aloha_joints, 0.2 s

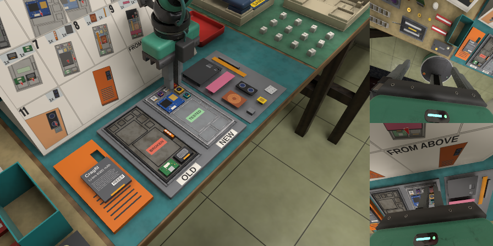R joints 90 54 -97 106 -92 83 -114, 565 -282 32, 0 1 -100, -23 -97 -1, 12. L joints 103 45 -81 113 -74 103 -109, 499 183 234, 0 0 -100, 0 -100 0, 110. Torso joints 530. Camera 306 128 467, 31 -56 -77, -87 -49 1
[1.792, 0.780, -1.408, 1.978, -1.297, 1.796, -1.900, 1.00, 1.568, 0.941, -1.687, 1.854, -1.604, 1.451, -1.993, 0.11, 0.530]

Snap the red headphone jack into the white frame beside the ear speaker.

[1.792, 0.780, -1.408, 1.978, -1.297, 1.796, -1.900, 1.00, 1.576, 0.944, -1.682, 1.856, -1.597, 1.460, -1.994, 0.11, 0.530]
